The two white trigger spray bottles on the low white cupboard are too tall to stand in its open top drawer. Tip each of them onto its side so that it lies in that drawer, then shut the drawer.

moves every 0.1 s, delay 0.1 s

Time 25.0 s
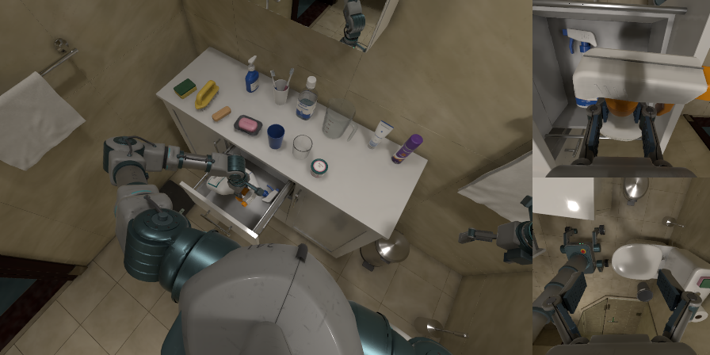C566 R633661272500600500590500456096e636616192 L472739340502600499443500418029e402647330

L499496499502500503500
L499496499
hold
hold
L499496499502500502500
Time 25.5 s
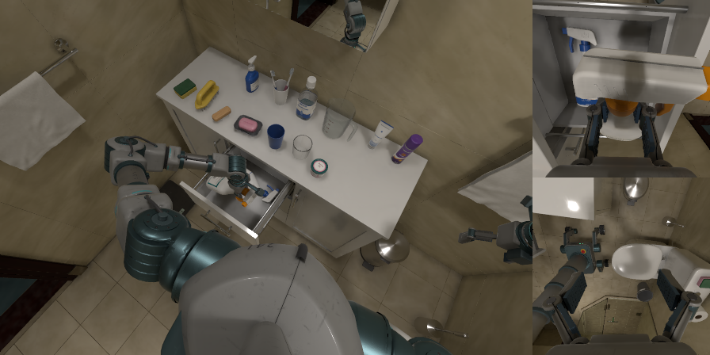C566 R633661272500600500590500456096e636616192 L472739340500600499443500418029e402647330

L499500499
L499508498
L498521497e509509501
L496535497e513516499
L496545496e516522497
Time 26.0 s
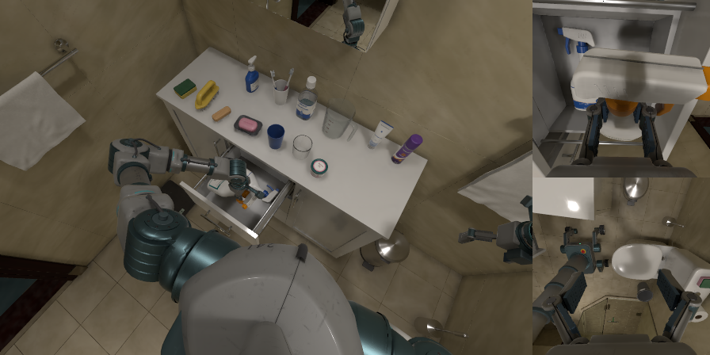C566 R633661272500600500590500456096e636616192 L472750339501600500443500418029e405652330

L495549495e519526495
L496547496e520526494
L497545496e522525493
L498541496e523524493
L498537496
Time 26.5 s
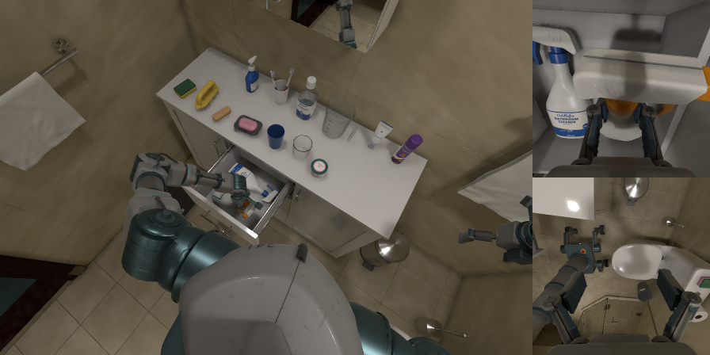C566 R633661272500600500590500456096e636616192 L470777338501600500443500418029e416665326

L499533497
L500531497
L499527498
L499521498
L499513499
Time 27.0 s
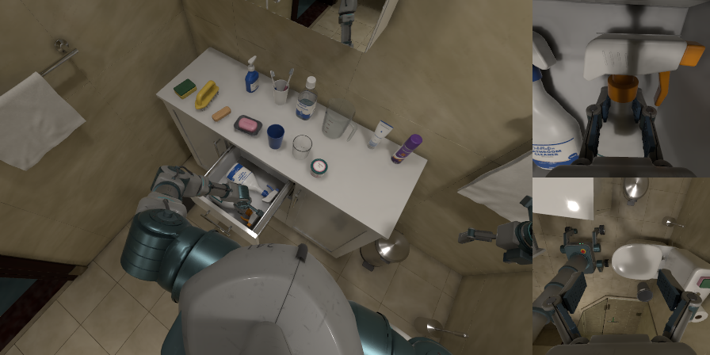C566 R633661272500600500590500456096e636616192 L470794337499600501443500418029e426675321

L499507499
L499502500
L499500499
hold
hold
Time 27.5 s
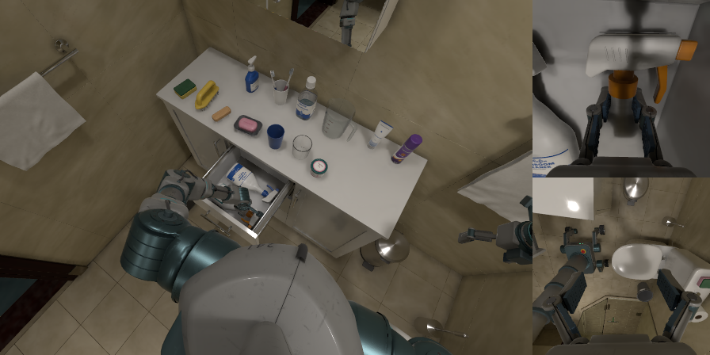C566 R633661272500600500590500456096e636616192 L470797337499600501443500418029e428677320

L499497499499500499500
hold
L500498500499499499500
L500498500
hold
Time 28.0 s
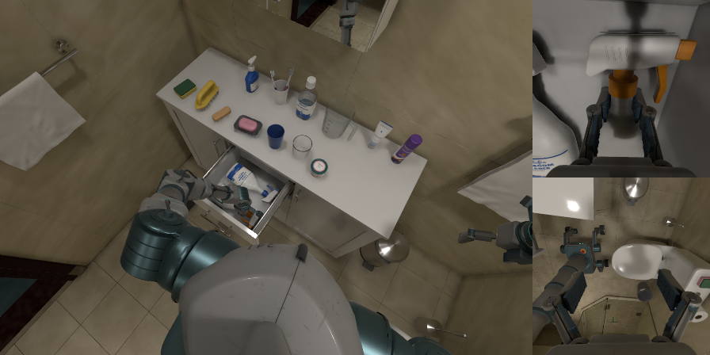C566 R633661272500600500590500456096e636616192 L470797337500600500443500418029e428677320

L499498499500500500513
hold
hold
hold
hold
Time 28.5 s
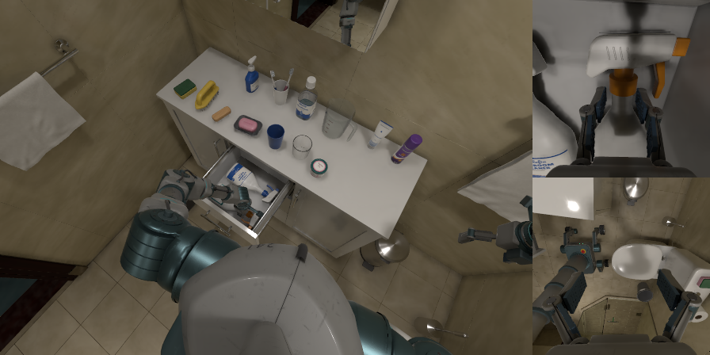C566 R633661272500600500590500456096e636616193 L470797337500600500443500418042e428677321

hold
hold
hold
L500500499
hold
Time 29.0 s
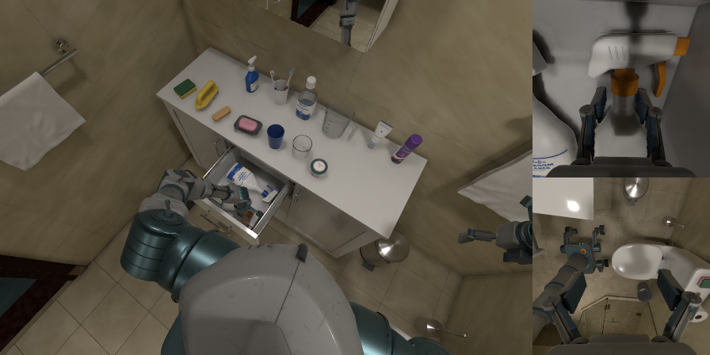C566 R633661272500600500590500456096e636616193 L470797337500600500443500418042e428677320

hold
hold
L499492500
L499482500
L499469501501500499500
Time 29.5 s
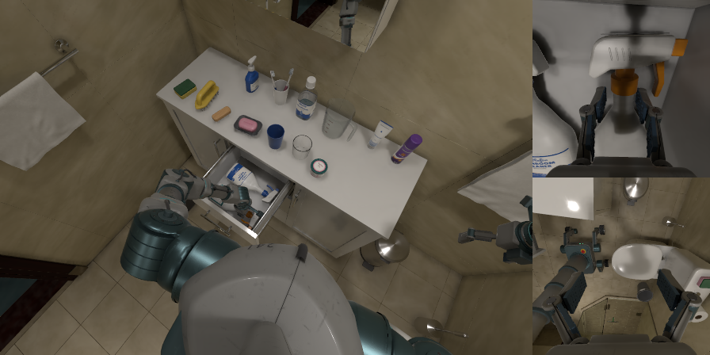C566 R633661272500600500590500456096e636617193 L470794337500600500443500418042e425675321

L500457502502500499500
L500448503503500499500
L501444503504500498500e471470511
L501443503505500498500
L498443503505500498492
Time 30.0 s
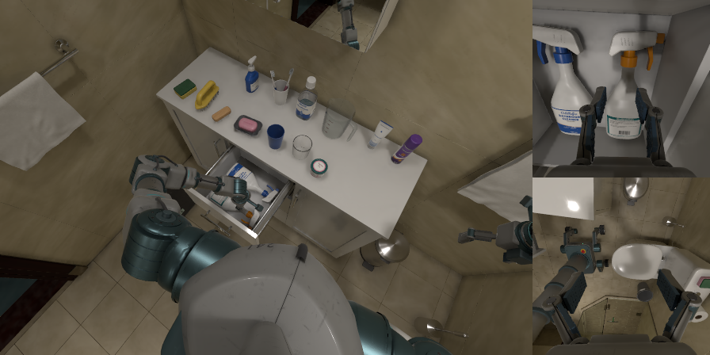C566 R633661272500600500590500456096e636617193 L471767338502600507443507418042e410661327

L491446501506500497500
L483450498507499497479
L473454493507499497500
L466459489507500498484
L462469483507500498500
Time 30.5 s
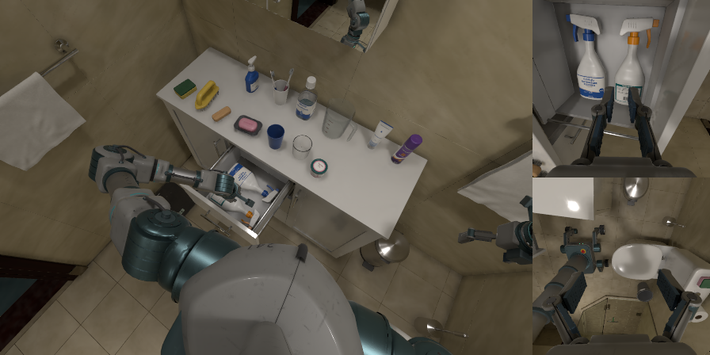C566 R633661272500600500590500456096e636617193 L461740336507598520444521419012e391644322

L459478477507500497495
L457489471506500497500
L456499468505500498495
L461510469505500499500
L468521472504500499500
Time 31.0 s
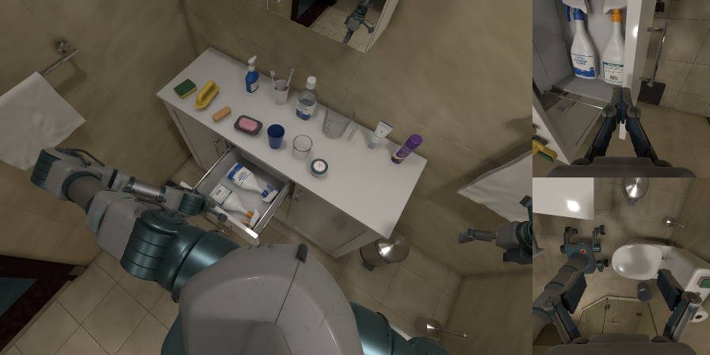C566 R633661272500600500590500456096e636617193 L440737322511594531446532422000e377630311

L479534479
L488543487
L498545497e515534506
L506538508
L513525519501499500500
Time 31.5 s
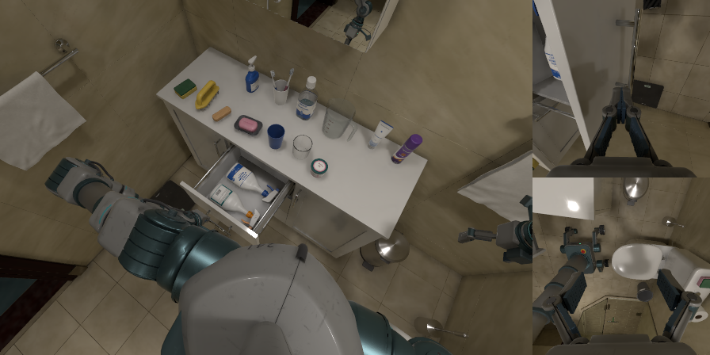C566 R633661272500600500590500456096e637617193 L435758318512594533446534423000e382643312

L518512525502499499500
L522504532504500497500
L525499537507500495500
L530498545510500493500
L531497547512500493500
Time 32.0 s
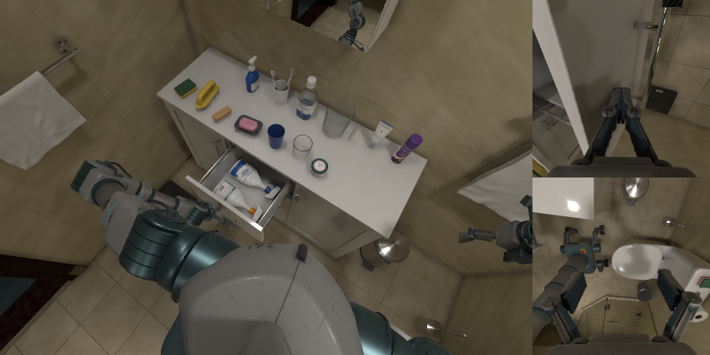C566 R634661272500600501590500456096e637617194 L447762335518589541449544426000e389651315

L531496547512499492500
L530495546512499492500e516514507
L530495545512500492500
L531494546512500492500
L530495545512499492500
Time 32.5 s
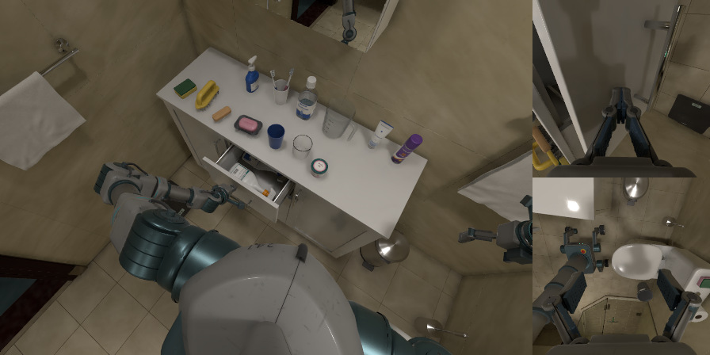C566 R633661272500600500590500456096e637617193 L463762358530575559457565438000e397660317

L529495544512499493500
L526496538509499494500
L523496533507500495500e522512507
L518497526
L515497521502500499500
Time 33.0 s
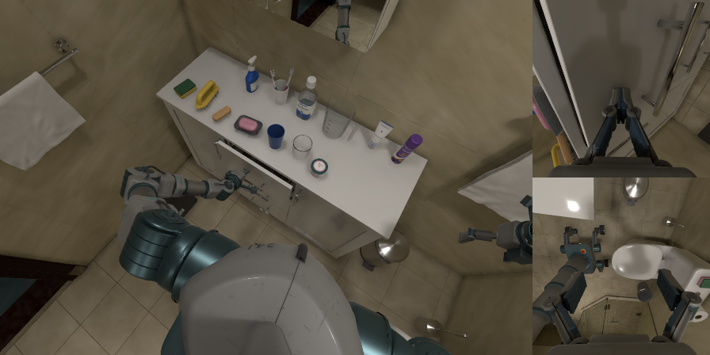C566 R633661272500600500590500456096e636617193 L477761378536562570464578449000e408668319

L511498517
L510498514
L507498510
L504499506
hold
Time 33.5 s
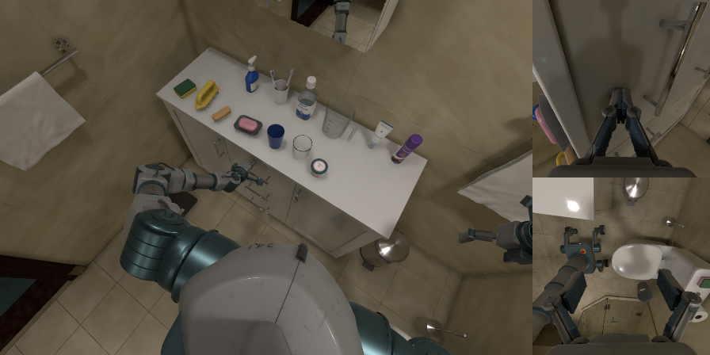C566 R633661272500600500590500456096e636617193 L481761385536561570465579450000e413669321

hold
hold
hold
L503499505
L505499508
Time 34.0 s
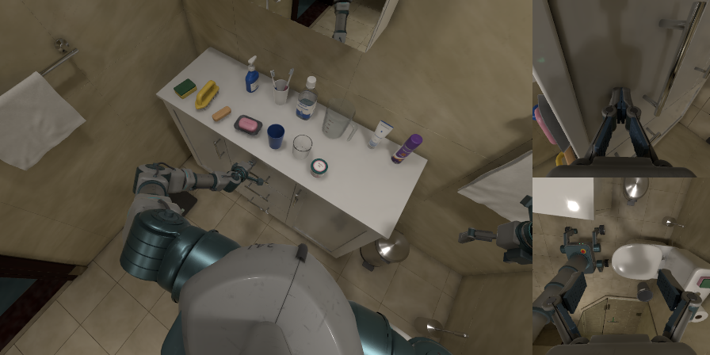C566 R633661272500600500590500456096e636617193 L482761385536562570464579449000e413669322

hold
L505499508
hold
hold
L501498503
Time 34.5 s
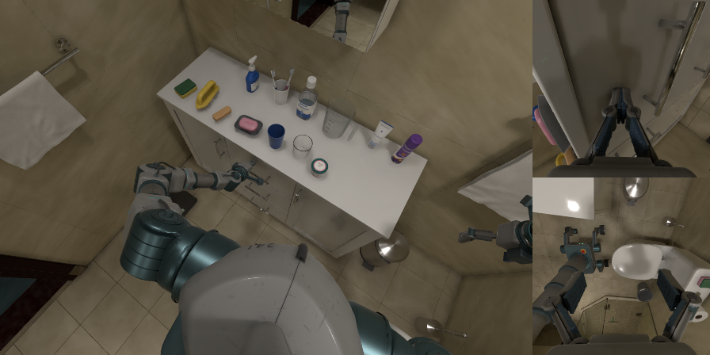C566 R634661272500600501590500456096e637617194 L482761386537562570464578449000e414669323

L497496497500499500512
L489491484
L479486470501499500540
L473479461501500499537
L471473459500500499540e463475490
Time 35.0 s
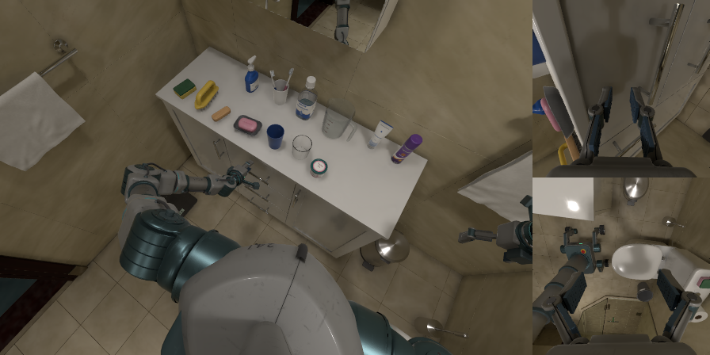C566 R633661272500600500590500456096e636616192 L474755374536562570465579449045e402664318

L473472463500500500539e468473493
L478475469500500500534
L485482478
L490488486
L494494492
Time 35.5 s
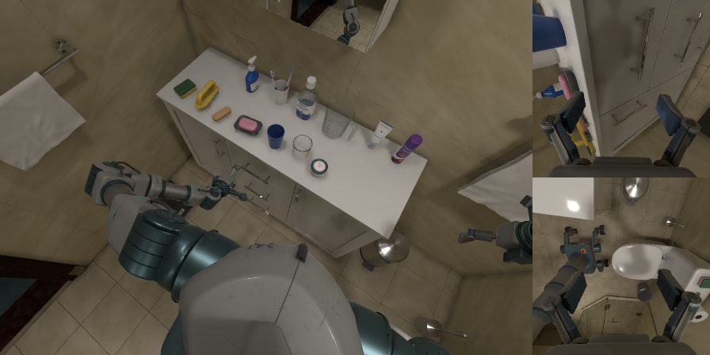C566 R633661272500600500590500456096e636617193 L465744361536562570465578449096e390653315

hold
hold
hold
L500498499
hold
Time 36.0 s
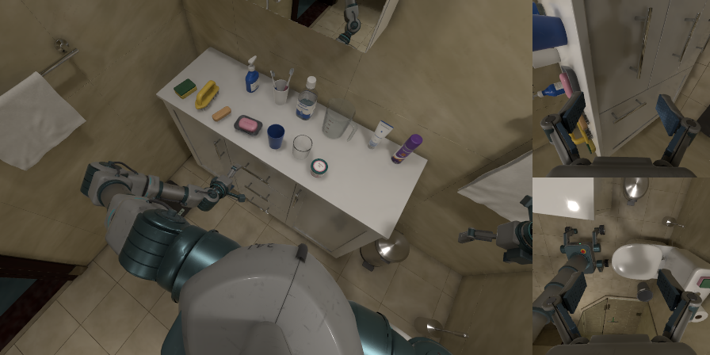C566 R633661272500600500590500456096e636617193 L464743360536562570465578449096e390653315

hold
hold
hold
hold
hold
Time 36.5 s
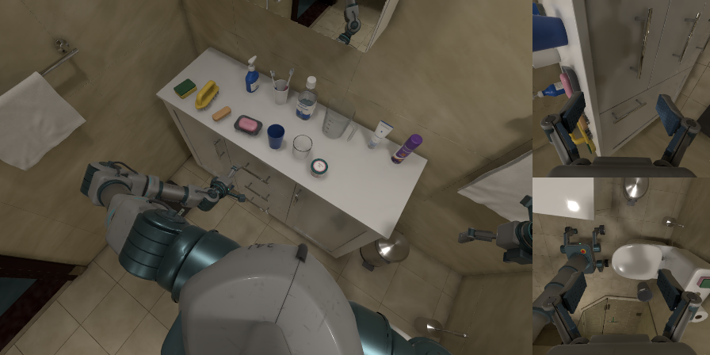C566 R633661272500600500590500456096e636617193 L464743360536562570465578449096e390653315

hold
hold
hold
hold
hold
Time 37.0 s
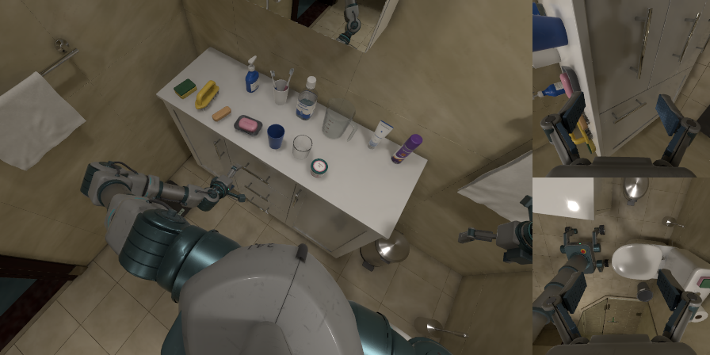C566 R633661272500600500590500456096e636617193 L464743360536562570465578449096e390653315

done
